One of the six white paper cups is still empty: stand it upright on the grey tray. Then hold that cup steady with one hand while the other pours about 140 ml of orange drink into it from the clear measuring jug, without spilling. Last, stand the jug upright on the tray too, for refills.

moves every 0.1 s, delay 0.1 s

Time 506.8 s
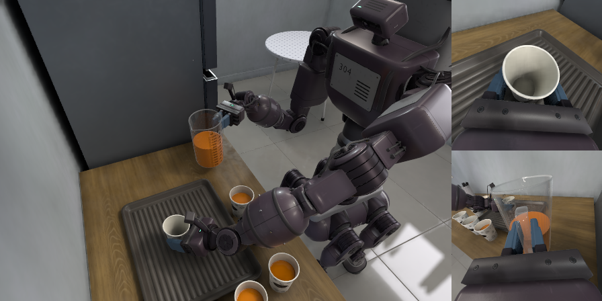C540 R487650459445507417417500555017e573695535 L460680370412535533535500594062e569612366

R489494455502485500500
R483494453502486500500
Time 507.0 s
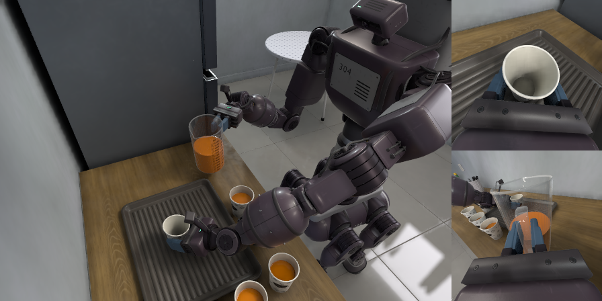C540 R486649450455510411411500545017e565693534 L460680370412535533535500594062e569612366

R479495454502488500500
R476495455503491500500
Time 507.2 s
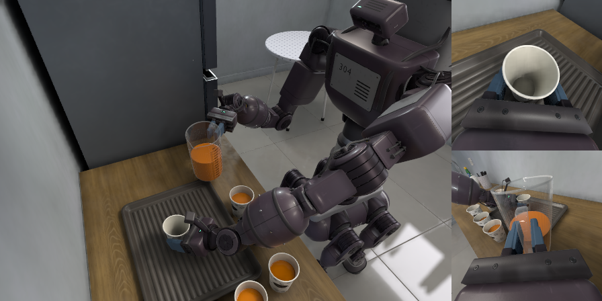C540 R483649440465512407406499535017e555689531 L460680370412535533535500594062e569612366

R476495456504492500500
R478494459508493499500
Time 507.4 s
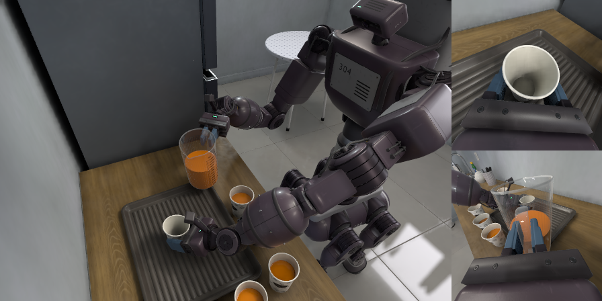C540 R478648431472515405404499528017e546684526 L460680370412535533535500594062e569612366

R482494464512495497500e465468471
R488494473515497497500e472470475
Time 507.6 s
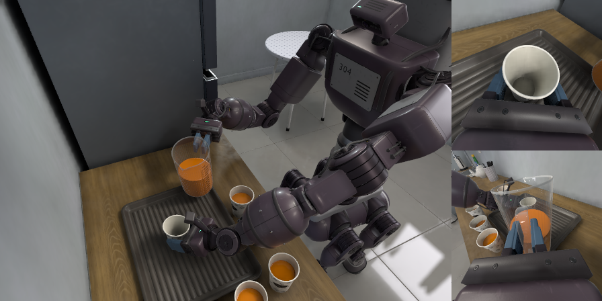C540 R474648422478521405403499522017e537678521 L460680370412535533535500594062e569612366

R495494481515499497500
R497494487515500497500
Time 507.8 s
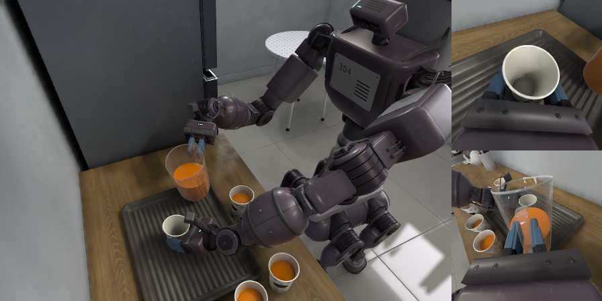C540 R471647416481534408402499520017e531671515 L460680370412535533535500594062e569612367

R498494487515501497500
R498495488514501498500
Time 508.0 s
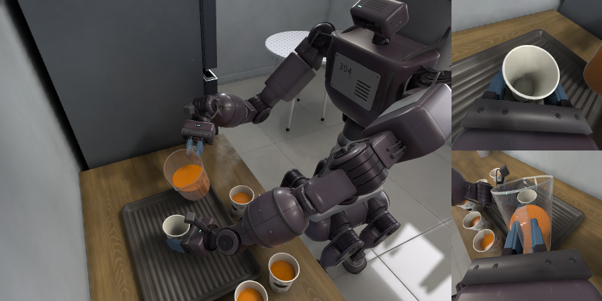C540 R470647413482545413402499520017e527666512 L460680370412535533535500594062e569612367

R499496489512500498500
R498497491510500498500
